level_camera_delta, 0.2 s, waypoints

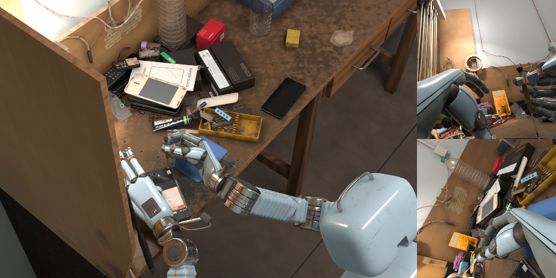R -99 1285 974, -99 -13 2, -2 31 95, 4, tips 17 76 127, 24 94 124, 7 100 128, -11 108 123, -28 111 106. L -161 1323 919, -10 59 80, 60 68 -43, 108, tips 15 -30 126, 25 -155 128, 6 -155 127, -9 -63 72, -21 -61 62. Camera 2145, 0 79 61, 100 0 0

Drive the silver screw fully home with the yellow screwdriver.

R498500502500477500496t502507498i499492497m501500500r500500500l500499500 L500501501500500500500t499502500r500500500l501500500
